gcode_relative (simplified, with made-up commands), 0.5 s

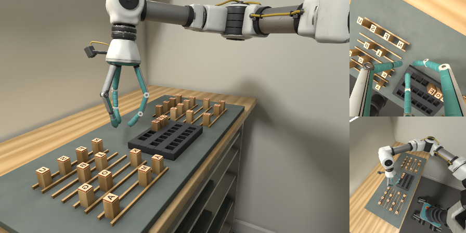R 559 -65 97, 0 18 -98, 0 -98 -18, 32, tips 0 -22 199, 20 11 200, -20 11 199. Base. Camera 154 386 339, 45 -82 -36, -88 -48 -1

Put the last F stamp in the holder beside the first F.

G91 G1 X29.0 Y81.3 Z-10.5 A-1.4 B0.2 C0.1 S32.5
